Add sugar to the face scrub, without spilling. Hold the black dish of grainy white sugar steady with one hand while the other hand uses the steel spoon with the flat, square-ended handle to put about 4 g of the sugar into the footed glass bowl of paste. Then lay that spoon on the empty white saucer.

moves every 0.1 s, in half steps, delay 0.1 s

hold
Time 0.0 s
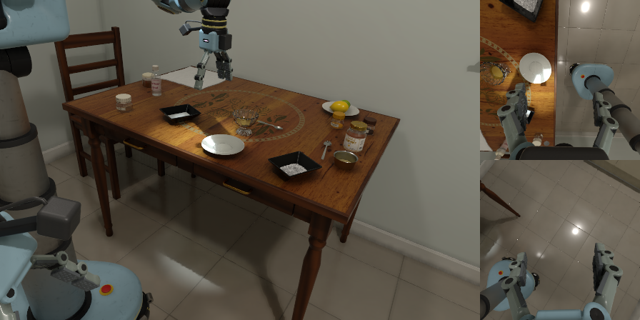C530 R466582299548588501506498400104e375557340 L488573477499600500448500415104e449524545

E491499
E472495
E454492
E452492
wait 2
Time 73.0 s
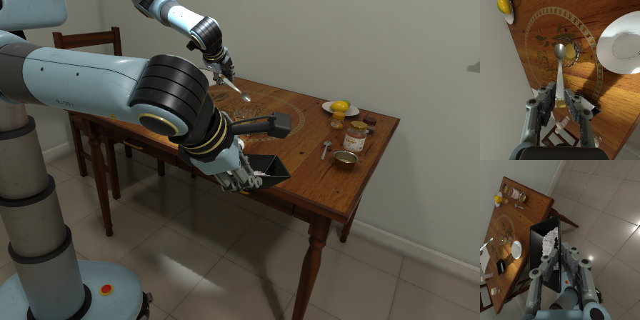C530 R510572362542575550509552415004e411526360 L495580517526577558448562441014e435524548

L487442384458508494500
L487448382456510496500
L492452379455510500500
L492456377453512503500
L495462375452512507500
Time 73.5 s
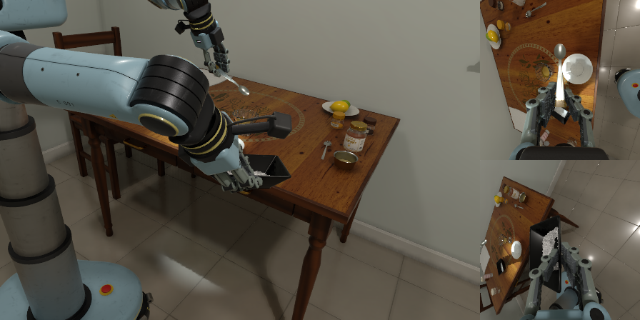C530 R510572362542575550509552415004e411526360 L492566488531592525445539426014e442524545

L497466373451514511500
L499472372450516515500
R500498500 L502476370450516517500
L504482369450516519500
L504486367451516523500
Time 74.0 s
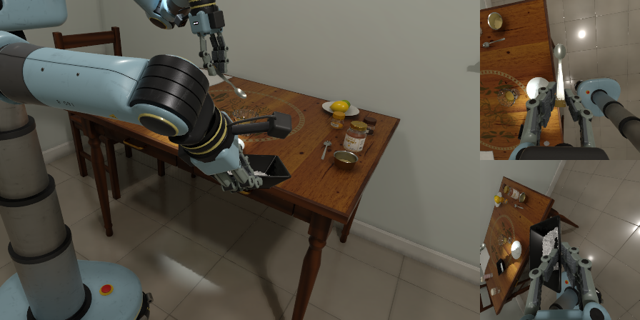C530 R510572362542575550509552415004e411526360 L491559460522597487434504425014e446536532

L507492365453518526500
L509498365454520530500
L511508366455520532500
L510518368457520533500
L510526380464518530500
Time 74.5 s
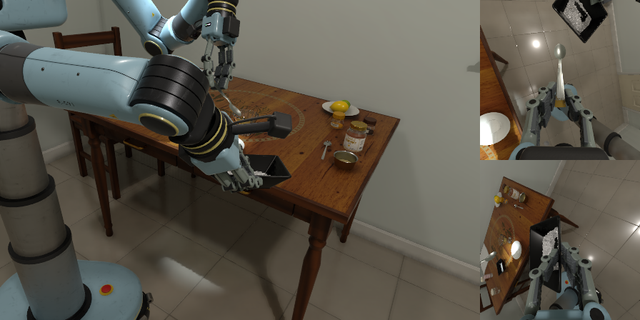C530 R511572362543575550509552415004e411526360 L492559423489584446429456446014e448553496

L509530398473516527500
L506534422480512521500
L503536438487508514500
L500536453493502505500
L498532465
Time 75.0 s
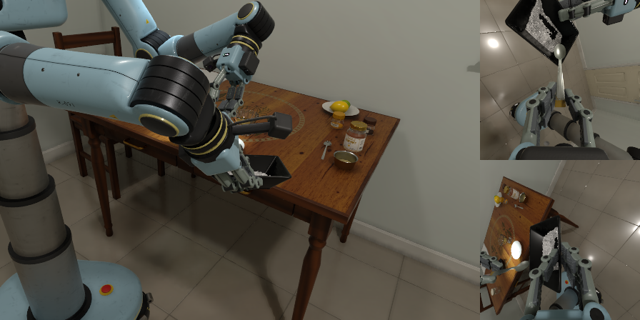C530 R511572362542575550509552415004e411526360 L494568402467568435435433464014e448554477

L498524479
L498516487498500500500
L499508494
hold
hold
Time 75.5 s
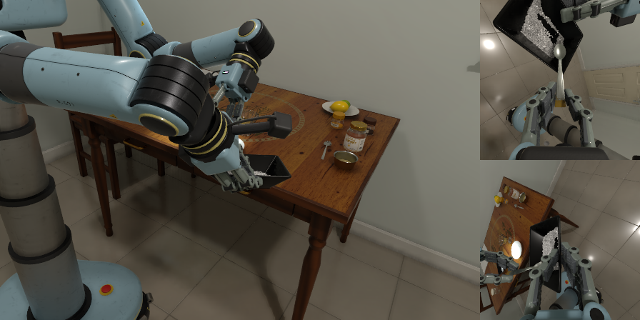C530 R511572362542575550509552415004e411526360 L493573397467567433435433465014e446555474

hold
hold
L505502495513500505500
L514502490525502509500
L524502490
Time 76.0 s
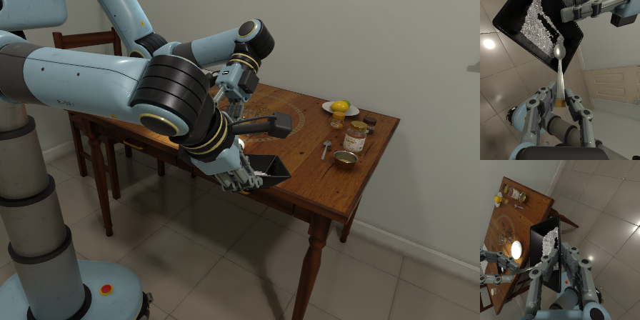C530 R510572363542575550509552415004e411526360 L494573397466570437436434461014e449553470

L530502493504500501500
L533504498496498497500
L535502496492498497500
L536504494492498497500
L534502494492498497500
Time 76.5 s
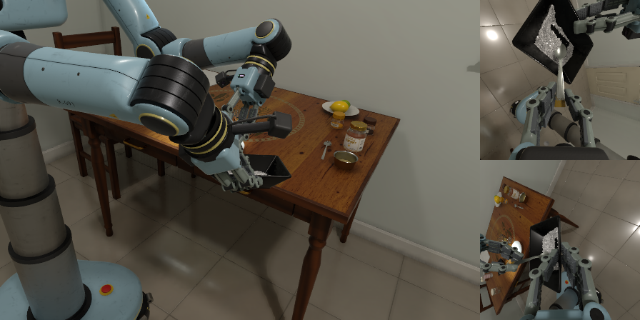C530 R510572363542575550509552415004e411526360 L502574395465571439436434460014e455548467

L518494501493496505500
L501486508492496511500
L475486505493498507500
L456492498494500497500
L443498489498502489500
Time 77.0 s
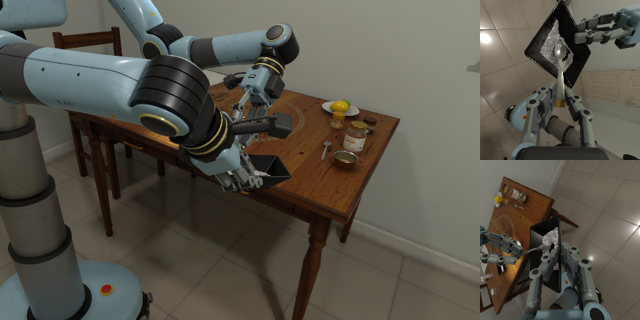C530 R511572362542575550509552415004e411526360 L503572395464566434440429463014e453550470

L443502488500504490500
L466508488503504494500
L493514493506502499500
L517510495
L531502498
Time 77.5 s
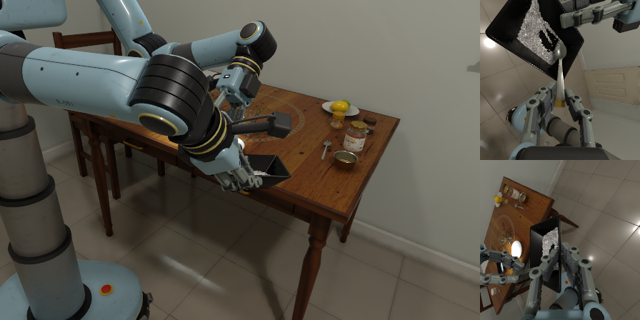C530 R510572362542575550509552415004e411526360 L494574393466569436435434463014e448553468

L535498498
L535496498502500500500
L535496496
L533496496
L527500499502502490500
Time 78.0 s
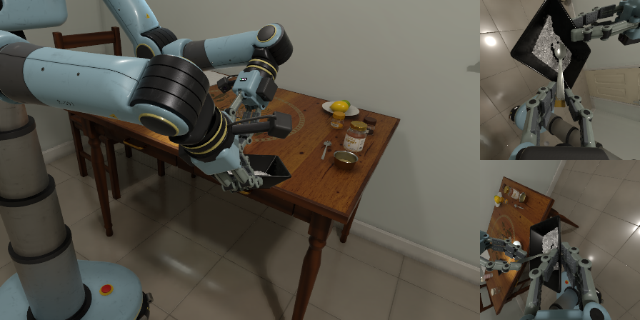C530 R510572362542575550509552415004e411526360 L503574392465569437435433462014e456547465

L520500500505504483500
L512500500507508473500
L508502499508510467500
L506504501508510465500
L508504501508510465500
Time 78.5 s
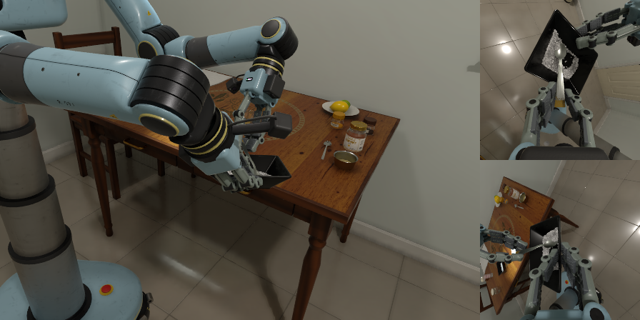C530 R511572362542575550509552415004e411526360 L508574391475577441423447464014e455547463

L508504501508510465500
L508502499507510465500
L509500498505508464500
L511498496501508464500
L515496495497506463500
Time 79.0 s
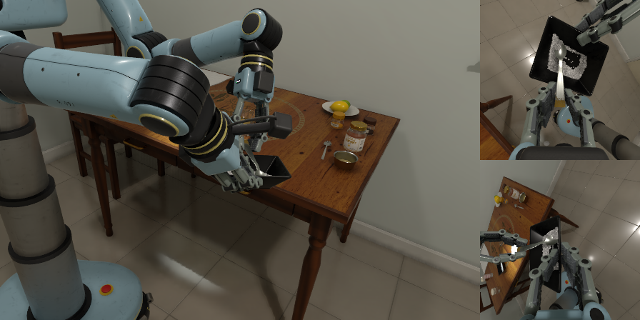C530 R511572362542575550509552415004e411526360 L510575391498585447407478469014e447552461

L515496495495504462500
L508494499491502470500
L501490504486500479500
L497488508478500486500
L492490511477500492500
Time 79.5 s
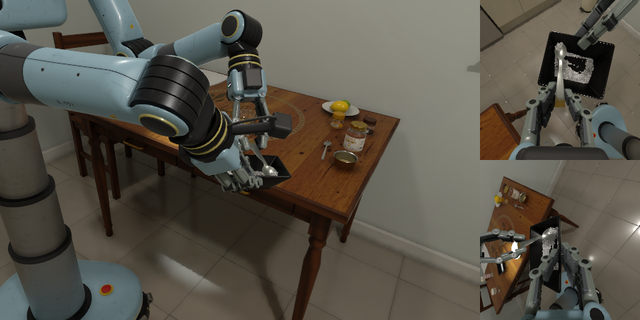C530 R510572362542575550509552415004e411526360 L513574391518578440404500472014e439557466

L492492509481498494500
L493492505486498497500
L496496501492500499500
hold
hold
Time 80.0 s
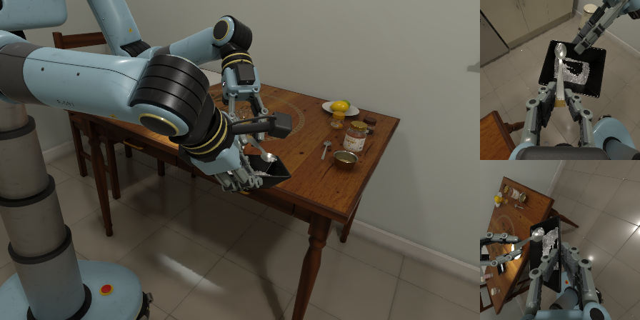C530 R510572362542575550509552415004e411526360 L512572392521569431404500471014e437559472

hold
hold
hold
L499500514510504510500
L498500530521508520500
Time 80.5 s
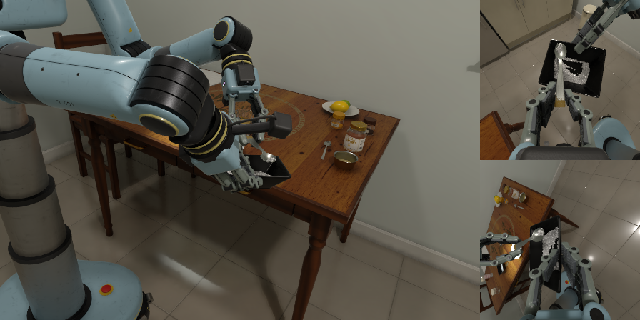C530 R510572362542575550509552415004e411526360 L512572393520570431404500472014e438559472

L499500536528510525500
L500500535530508526500
L500500533530508526500
L500498531530506526500
L504498521532506524500
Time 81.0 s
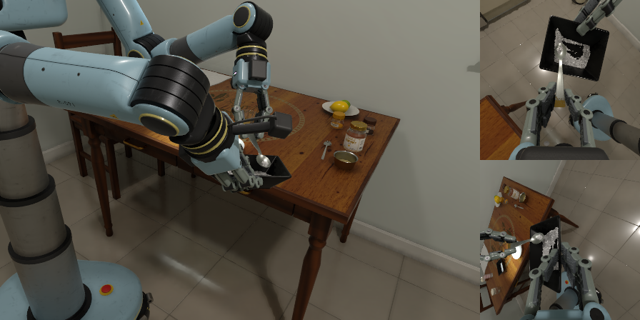C530 R510572362542575550509552415004e411526360 L512573401499586449404486477014e450551468

L504496509533504520500
L506496491524504515500
L504498478513504508500
L500504476498502502500
L498510477484500497500
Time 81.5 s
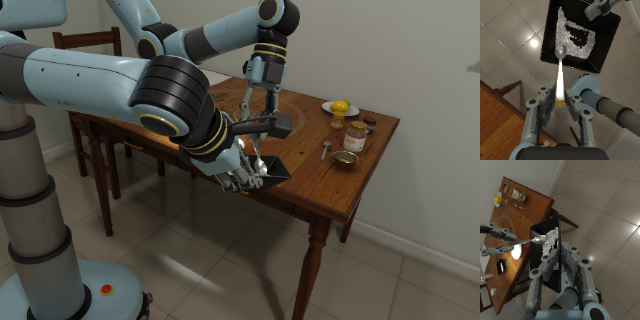C530 R511572362542575550509552415004e411526360 L513573401486593467405477477014e457544458

L498512479479498494500
L498510477479496492500
L496508475484496489500
L496506477486496485500
L499502482489496482500
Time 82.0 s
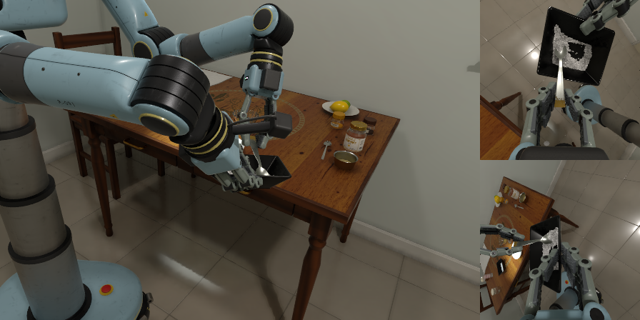C530 R511572362542575550509552415004e411526360 L513576394492588453404480479014e452549460

L503498486489496480500
L506496489490494478500
L508492491490494476500
L503492494488494477500
L498490500483494481500
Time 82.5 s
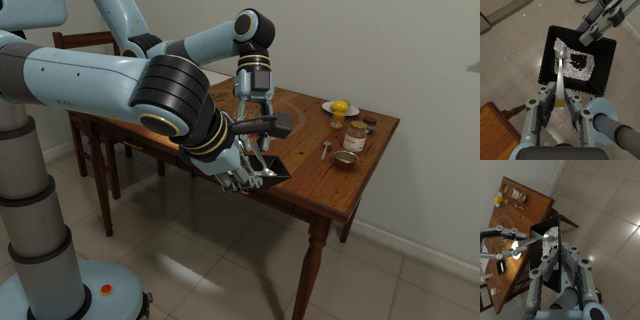C530 R511572362542575550509552415004e411526360 L514575391510583445403496475014e444554462

L491490506480494486500
L488488510477494490500
L488490508481494492500
L493492505487496495500
L496496501492498499500
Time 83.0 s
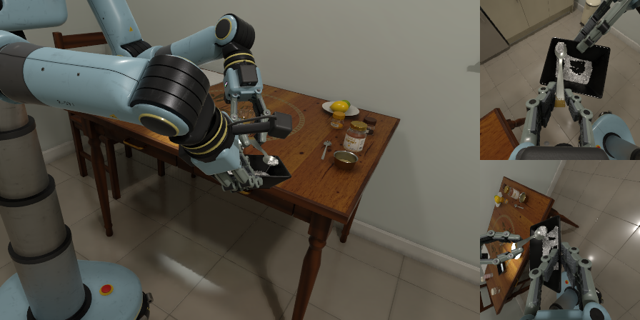C530 R510572362542575550509552415004e411526360 L512572392522571433405501470014e437559471

hold
hold
L500498502
hold
hold
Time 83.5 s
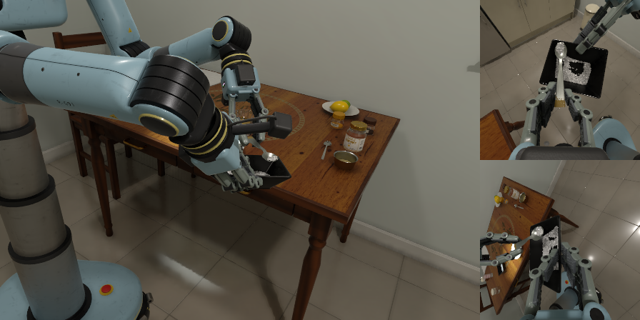C530 R510572362542575550509552415004e411526360 L512572392522570432405501470014e437559471

hold
L497498506498498498500
L496498511497496495500
L494498521496494491500
L492498531494492491500
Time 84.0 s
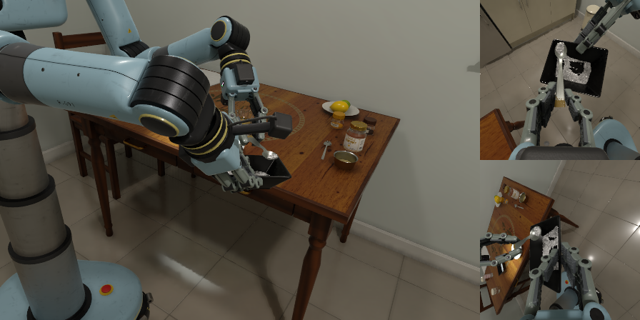C530 R511572362542575550509552415004e411526360 L512572394525568431405502468014e434560474

L489498549494486491500
L484500566494482491500
L481504582497476493500
L479508594498474498500
L479514604500470500500
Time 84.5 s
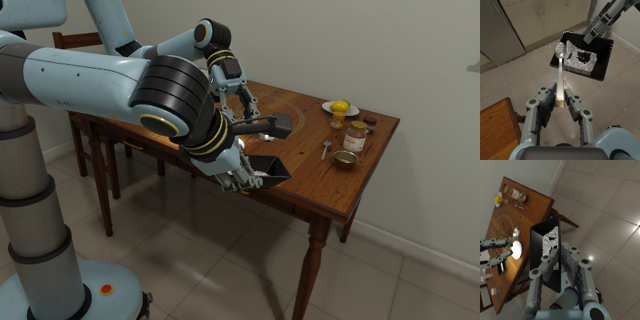C530 R510572362542575550509552415004e411526360 L509572407538563433411507456014e427563489

L478518608500470500500
L478524608500468500500
L478526608502468502500
L478530606502468502500
L481532604502468502500
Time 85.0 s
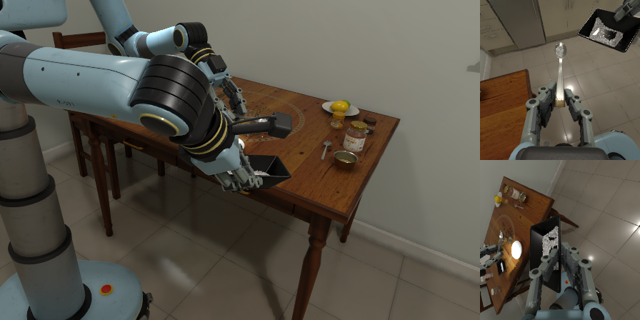C530 R510572362542575550509552415004e411526360 L503577437556564447427507432014e417552526

L483534603502468502500
L483534603502468502500
L483538601502466502500
L485538601502466502500
L487538601502466502500
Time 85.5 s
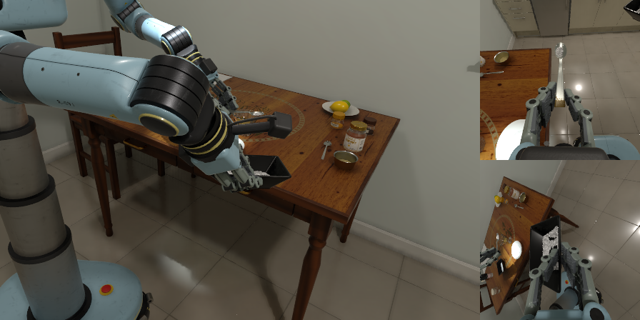C530 R510572362542575550509552415004e411526360 L500585460565566462446506416014e414538544

L489540602502466502500
L490542600502466502500
L490540598502466502500
L492540598502466502500
L492542598500468502500
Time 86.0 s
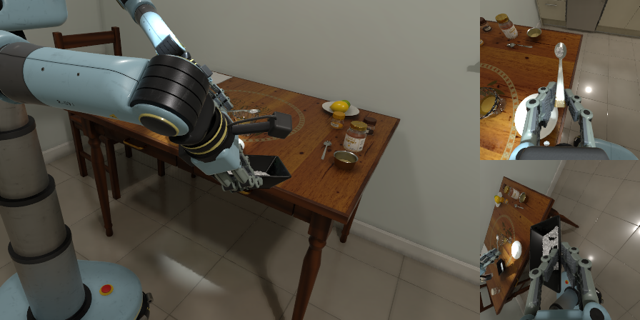C530 R510572362542575550509552415004e411526360 L497596487572568484474505404014e414523555

L494542599500468502500
L494542597500466500500
L496542597502466500500
L497540595502468500500
L498536587500470500500
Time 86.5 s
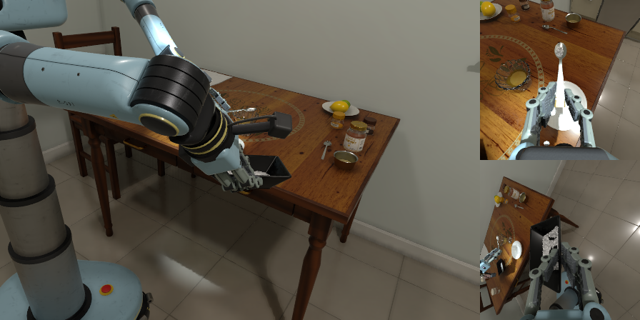C530 R510572362542575550509552415004e411526360 L496606509573568502499505400014e412520557

L500532579500472500500
L499526569500476500500
L499520559500480500500
L499516549500484500500
L499514538500488500500
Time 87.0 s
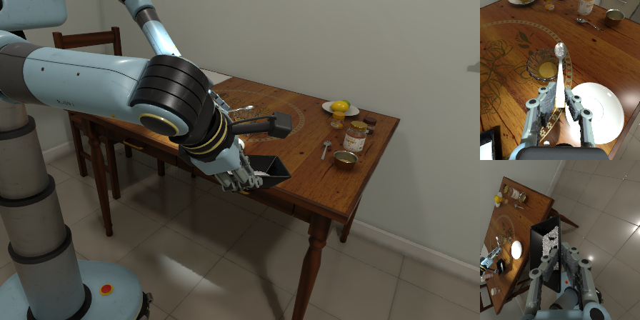C530 R510572362542575550509552415004e411526360 L496614528571568518521504402014e412521556

L499508528502490500500
L501504518
L501502508500496500500
L499500504
hold
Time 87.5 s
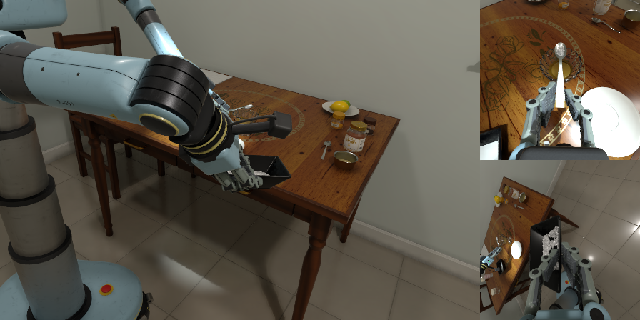C530 R510572362542575550509552415004e411526360 L496616535569569524528505404014e412522556

hold
hold
hold
hold
L498496502509500508500
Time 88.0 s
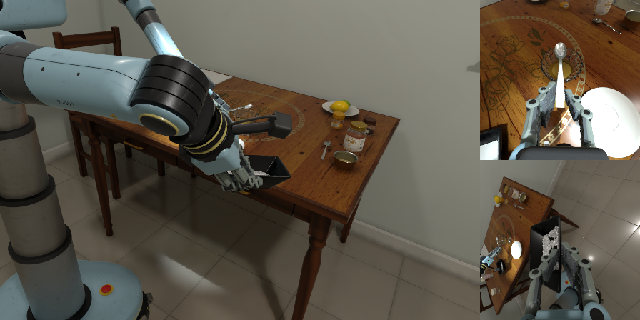C530 R510572362542575550509552415004e411526360 L496616535569569524529505404014e412521556

L496492501515500519500
L494488501525498531500
L493484503531500540500
L493482503534502545500
L495482503534504545500
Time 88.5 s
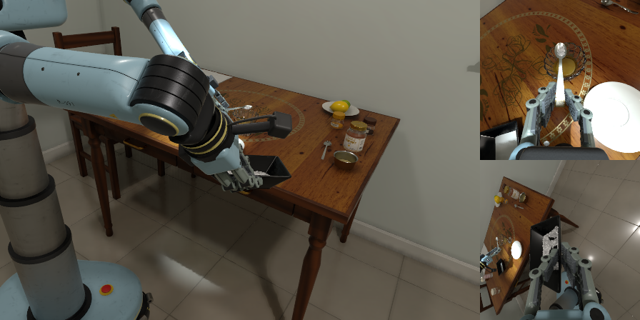C530 R510572362542575550509552415004e411526360 L495614536555575536526525407014e417521556

L497482504534506545500
L497482506534510545500
L501482506534512545500
L503482507532514545500
L505482505532518545500
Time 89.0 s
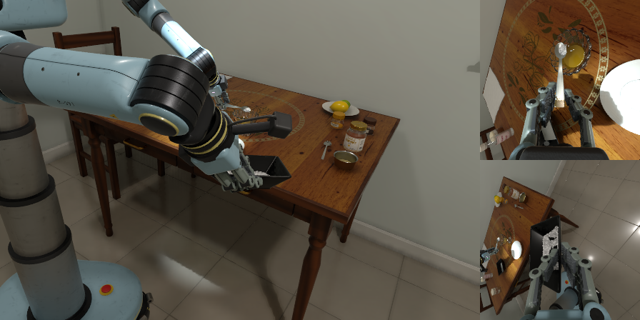C530 R510572362542575550509552415004e411526360 L495609537526577558500560420014e423533546

L507484505531520542500
L509484508531522542500
L511484508529524542500
L513486506527526540500
L511488506524524535500
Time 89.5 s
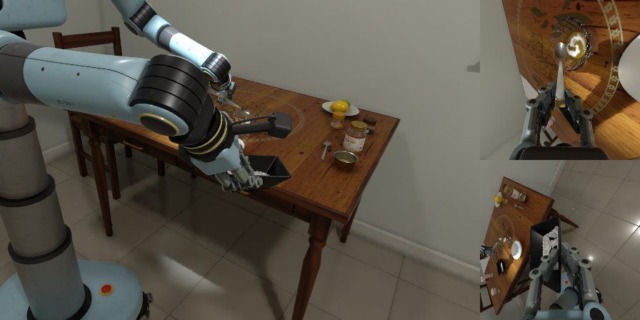C530 R510572362542575550509552415004e411526360 L497605539511567574461571442014e426544534

L509490506517520528500
L508492503513516519500
L504496501506510509500
hold
L500498502500500500500
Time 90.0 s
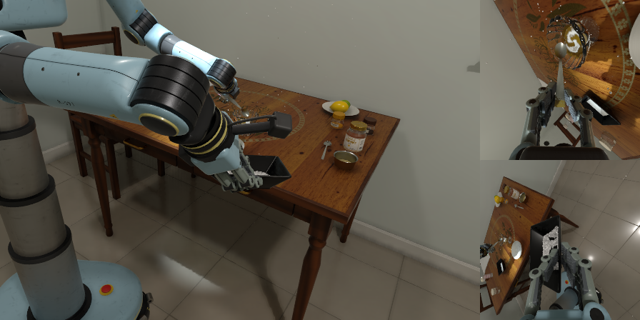C530 R511572362542575550509552415004e411526360 L499604540511559580441569457014e427547530

hold
hold
hold
hold
hold
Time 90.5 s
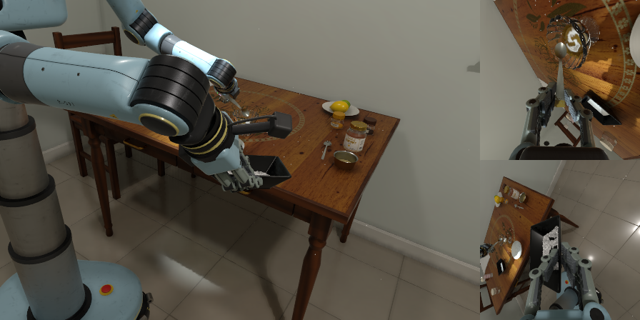C530 R511572362542575550509552415004e411526360 L499604540511559580441568457014e427547530

hold
hold
hold
hold
hold
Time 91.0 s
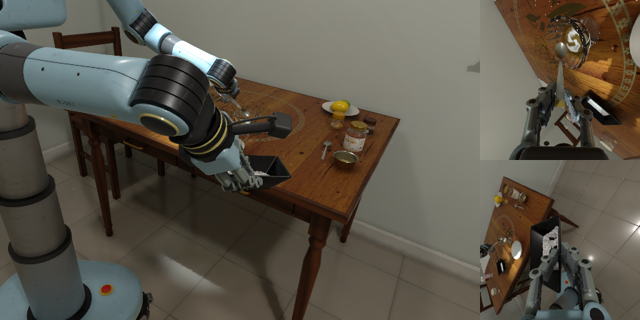C530 R510572362542575550509552415004e411526360 L499604540511559580441568457014e427547531

hold
hold
hold
hold
hold
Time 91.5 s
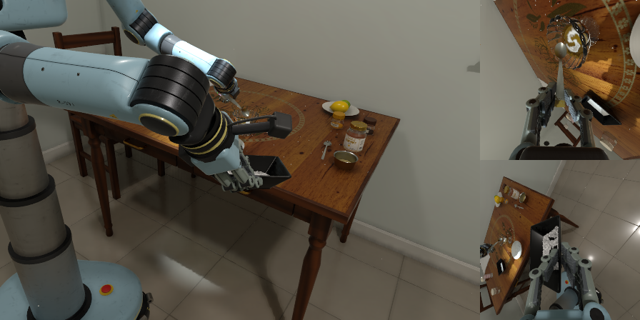C530 R510572362542575550509552415004e411526360 L499604540511559580441568457014e427547531

hold
hold
hold
hold
hold
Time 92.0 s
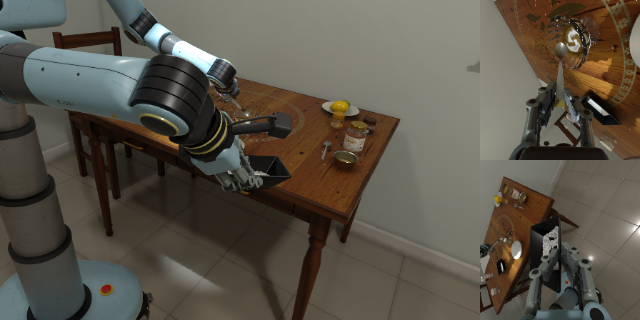C530 R510572362542575550509552415004e411526360 L499604540511559580441568457014e427547531

hold
hold
hold
hold
hold
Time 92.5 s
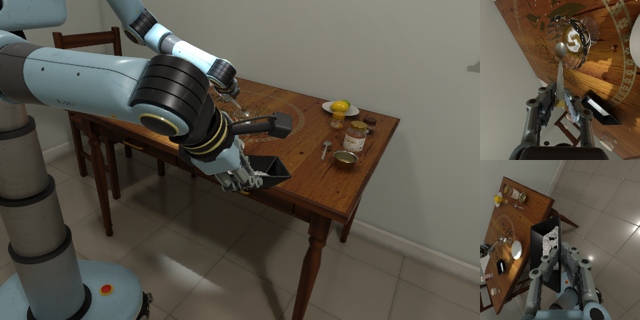C530 R510572362542575550509552415004e411526360 L499604540511559580441568457014e427547531

hold
hold
hold
hold
hold
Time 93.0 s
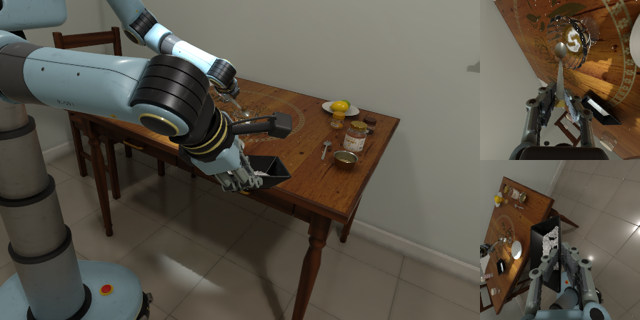C530 R510572362542575550509552415004e411526360 L499604540511559580441568457014e427547531

hold
hold
L498492498498502500500
L497484495496502497500
L496468491495504495500
